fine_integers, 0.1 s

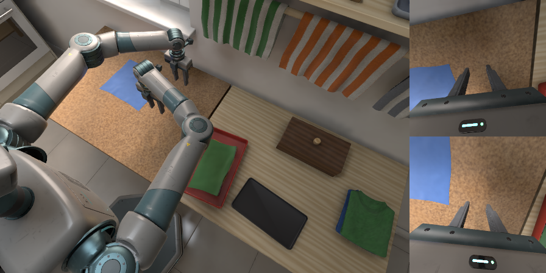R 566 199 838, 0 1 -100, 10 -99 -1, 50. L 766 219 839, 1 0 -100, 10 -99 0, 50. Base. Camera 243 -364 1779, 33 27 -90, 63 -78 -1
56630,19854,83836,-31316,-1617,38,5026,76588,21889,83927,-31340,-1649,-83,5048,0,0,0

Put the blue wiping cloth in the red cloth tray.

56659,19918,83812,-31328,-1614,41,5027,76569,22007,83827,-31352,-1650,-73,5048,-617,5076,-1
